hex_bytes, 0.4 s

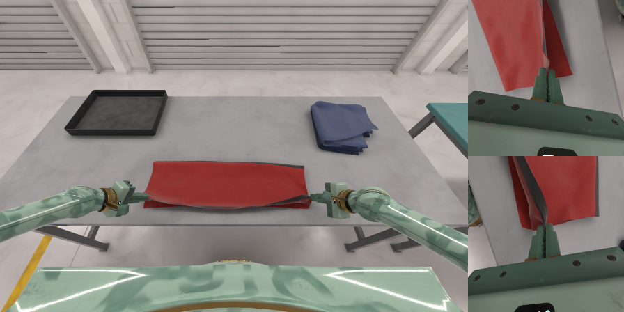R 302 645 273, -35 83 44, -1 -48 88, 3. L -336 643 273, 41 82 40, -49 57 -66, 2. Base. Head 0 54. Camera 1493, 0 81 58, 100 0 0

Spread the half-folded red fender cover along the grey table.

83289A779800800800FFF7ED77477C82B7F67E5FF4800800800800800
